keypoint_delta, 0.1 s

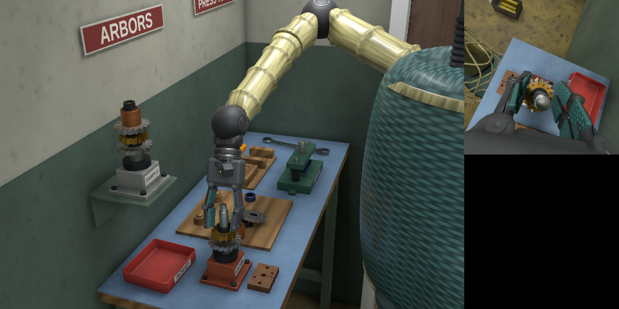R -44 613 943, -11 91 -41, -96 1 26, 50. Camera 774, -1 42 91, 100 3 0

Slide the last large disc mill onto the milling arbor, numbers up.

R506477518536500488460500514
